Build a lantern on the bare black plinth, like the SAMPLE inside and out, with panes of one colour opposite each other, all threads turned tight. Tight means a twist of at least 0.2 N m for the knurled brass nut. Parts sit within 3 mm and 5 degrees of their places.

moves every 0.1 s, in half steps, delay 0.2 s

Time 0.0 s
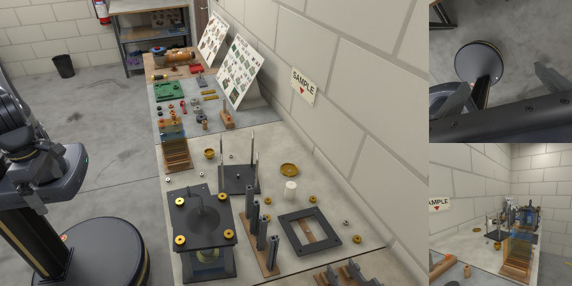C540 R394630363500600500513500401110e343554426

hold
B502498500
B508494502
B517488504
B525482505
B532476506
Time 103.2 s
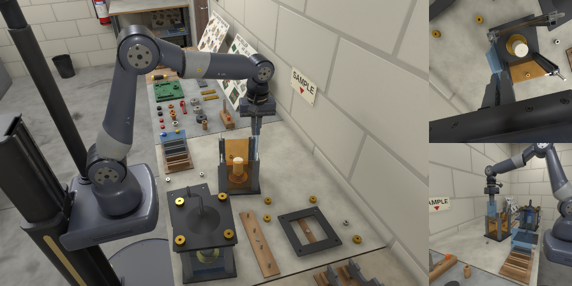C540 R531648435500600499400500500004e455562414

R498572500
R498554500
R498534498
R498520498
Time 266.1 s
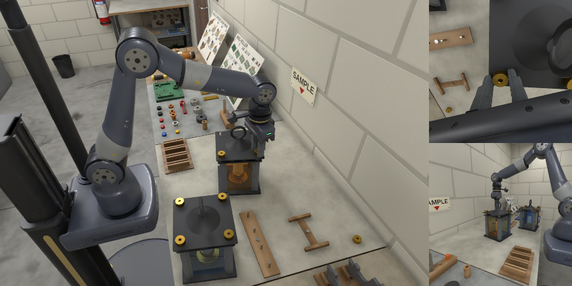C540 R531654420500600500464500593032e456562408

R500498498500492500500
R500498498500454500500
R498498498500412500500
R498498500500396500500
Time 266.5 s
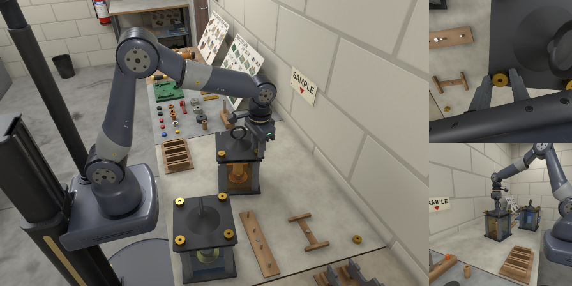C540 R531654420500600499457500590031e456562409

R498500500500392500500
R500500498500390500500
R498498498500390500500
R498498498500392500500
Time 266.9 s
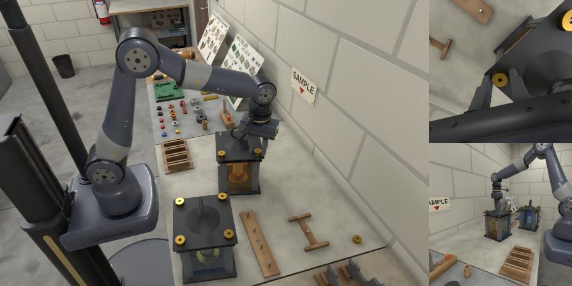C540 R531654420500600499406500534031e456562409

R498498500500390500500
R500500500500392500500
R500500500500390500500
R498500498500388500500
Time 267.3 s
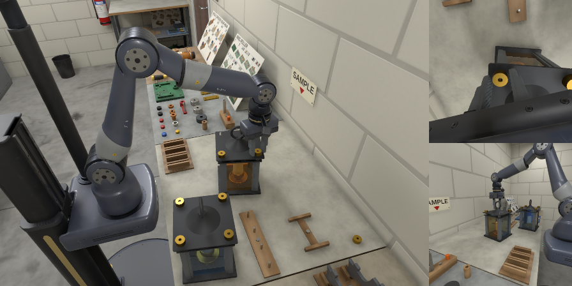C540 R531654420500600499411500454031e456562409

R498498498500390500500
R498498498500390502500
R498498500500392502500
R498500500500390500500
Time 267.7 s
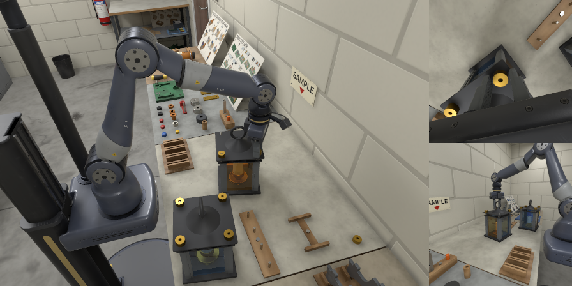C540 R531654420500600499465500406031e455562408

R498500498500392500500
R498498498500392500500
R500498498500390500500
R500498500500392500500
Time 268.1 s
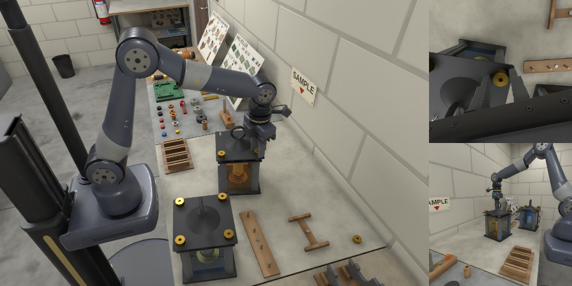C540 R531654420500600499554499416031e456562409

R498500500500390500500
R498500500500392500500
R498498498500390500500
R498498498500392500500
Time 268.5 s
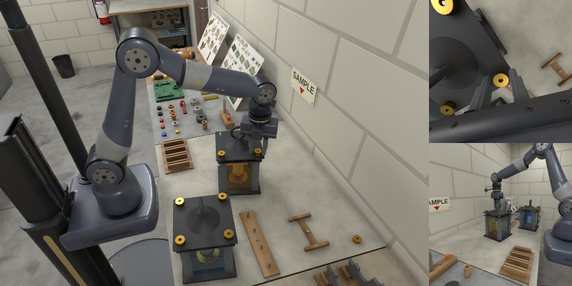C540 R531654420500600499599500483031e456562409

R498498498500392500500
R500500500500388500500
R500500500500398500500
R498500500500436500500
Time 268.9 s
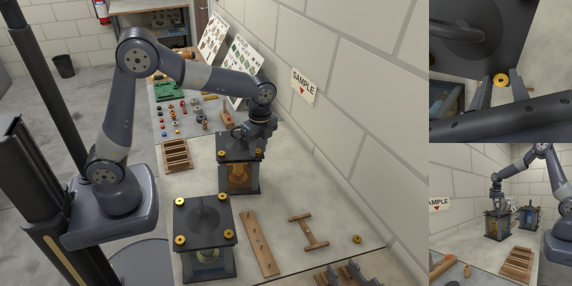C540 R531654420500600499580501561031e456562409

R498498498500478500500
hold
hold
R498500500500500500469
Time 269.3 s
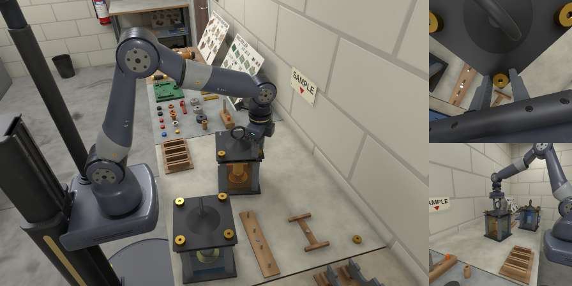C540 R531654420500600499550501586031e456562409

hold
hold
hold
R500498498502508500500
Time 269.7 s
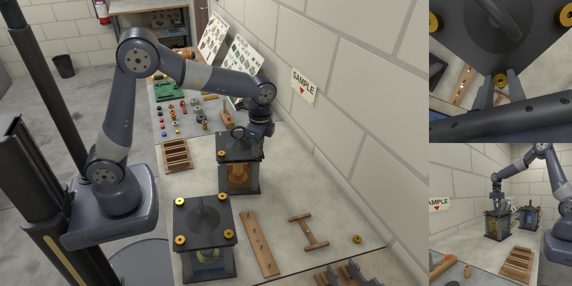C540 R531654420500600499550501586024e456562409

R500498498502546500500
R500498498500588498500
R500498498498606498500
R498498498500608500500
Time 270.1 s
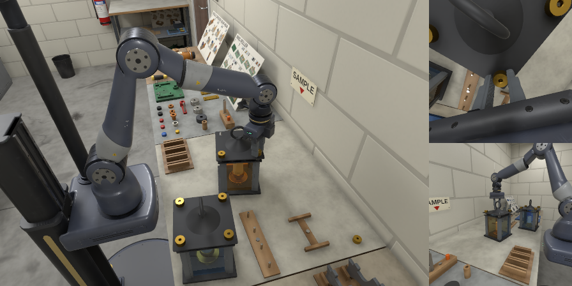C540 R531654420499600500570501572024e456562408

R498498498500608500500
R498498498500610500500
R498498498500612500500
R498498498500610500500
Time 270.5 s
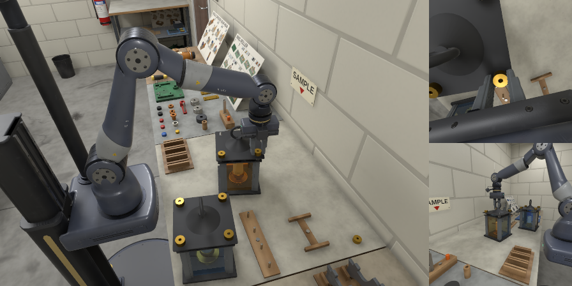C540 R531654420500600500600500499024e456562408

R498498498500610500500
R498498498500610500500
R498498498500608500500
R496498498500608500500
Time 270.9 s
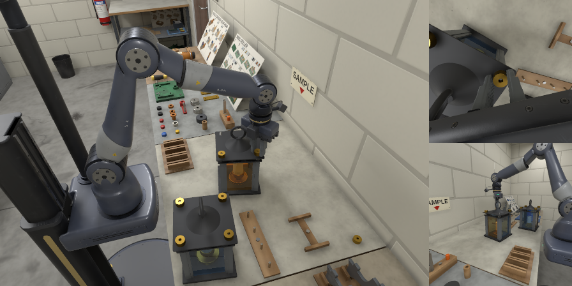C540 R531654420500600500566500425024e456562408

R496498498500610500500
R496498500500610500500
R496498500500610500500
R496498500500610500500
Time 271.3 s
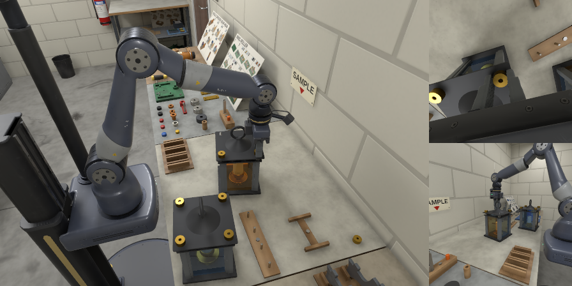C540 R531654420500600500489500401024e456562408

R496498500500610500500
R498498500500610500500
R498498500500610500500
R498498500500608500500
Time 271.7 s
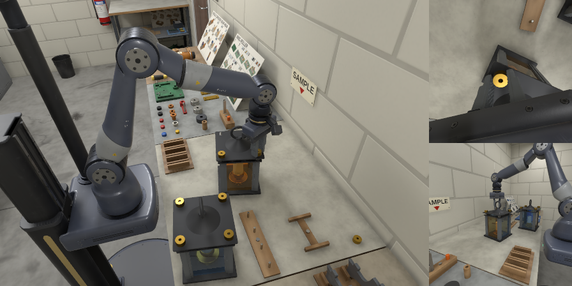C540 R531654420500600499426500433024e456562408

R498498500500608500500
R498498500500610500500
R498498500500612500500
R498498500500610500500
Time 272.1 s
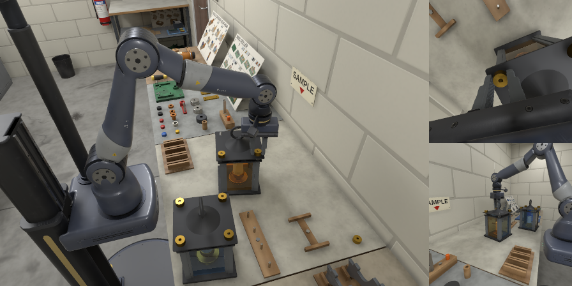C540 R531654420500600499402500518024e456562408

R498498500500608500500
R498498500500602500500
R500498500500566500500
hold
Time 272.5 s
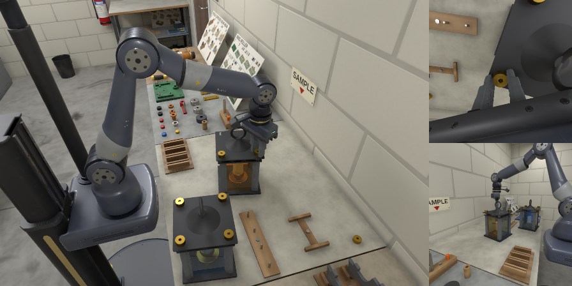C540 R531654420500600499447501585024e456562409

hold
hold
R500498500500500498510
R500498500500500498507
hold
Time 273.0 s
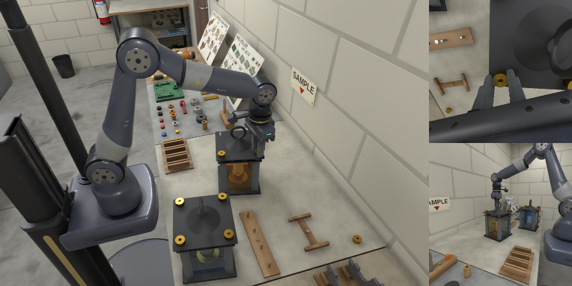C540 R531654420499600499464501593024e456562409

hold
R498500498500472500500
R498500498500426500500
R498498498500394500500
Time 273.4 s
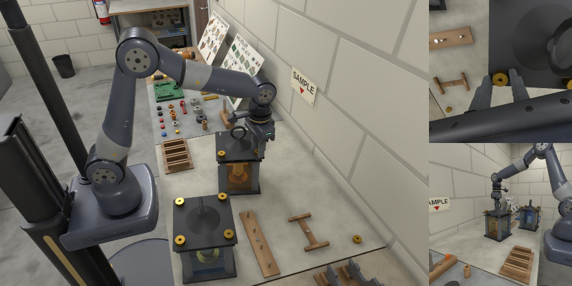C540 R531654420500600499464501593031e456562409

R498498500500382502500
R498500500500380502500
R498500500500382500500
R498498498502380500500
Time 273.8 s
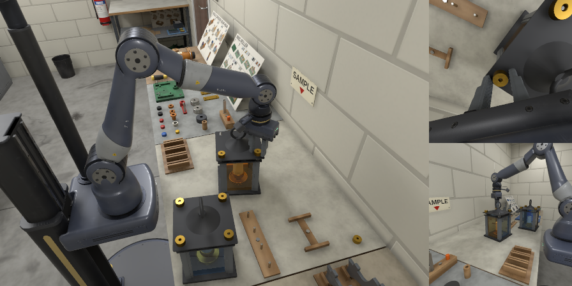C540 R531654420500600499412500548031e456562409

R498498498502380500500
R500500498500380500500
R500498500500380500500
R498498500500380500500
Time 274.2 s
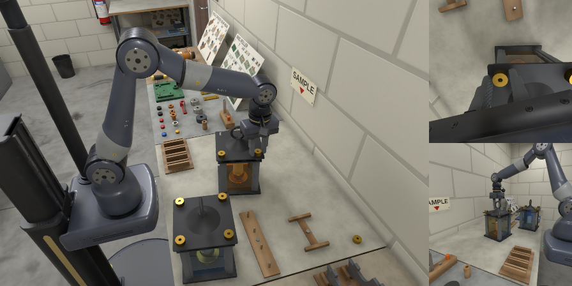C540 R531654420500600500408500462031e456562408

R498498498500382500500
R498498498500380500500
R498500500500382500500
R498500500500382500500
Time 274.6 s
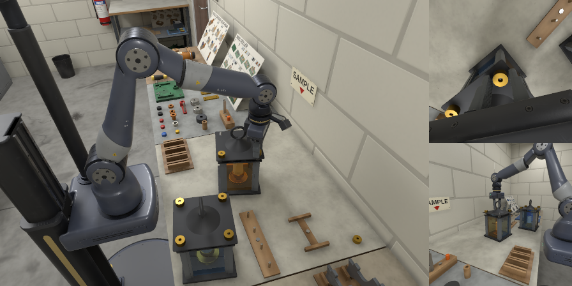C540 R531654420500600499473499404031e456562409

R500498498500382500500
R500498498500380500500
R498500500500382500500
R498500500500380500500
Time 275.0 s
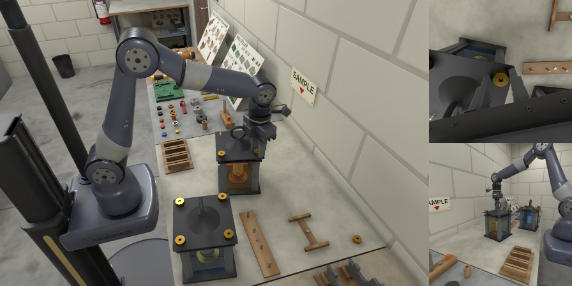C540 R531654420500600499558499419031e456562409

R498498498500382500500
R498498498500380500500
R498500500500382500500
R498500500500382500500
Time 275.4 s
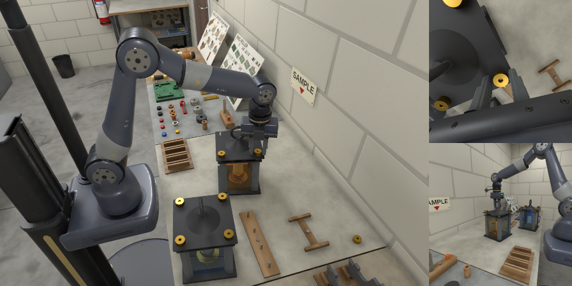C540 R531654420500600499600500495031e456562409

R498498498500384500500
R500498498500408500500
R500498498500456500500
R498500500
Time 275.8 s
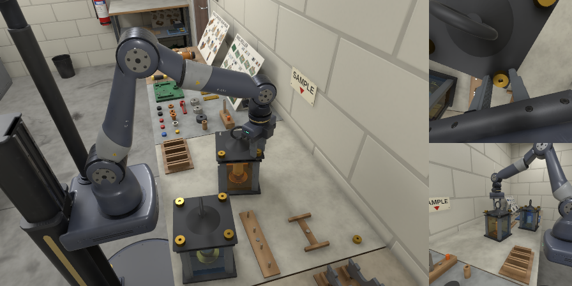C540 R531654420500600499566501575031e456562409

hold
hold
R500498498500502500469
hold
